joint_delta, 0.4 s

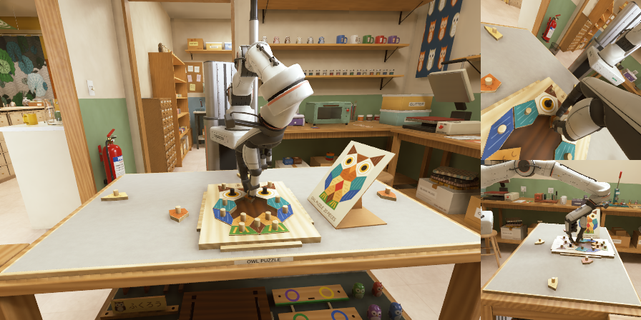R joints 21 66 44 -58 134 118, 612 -271 872, -1 0 -100, -99 14 1, 0, tips 21 50 177, 23 80 178, 9 63 92, -14 60 81, -31 58 74. Torso joints 545. Base. Camera 1107 -564 1119, -85 45 -27, 48 88 -1

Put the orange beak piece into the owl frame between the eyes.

R500498502501499501505t500497500i499504500m500500500r500500500l501500501 B500500500
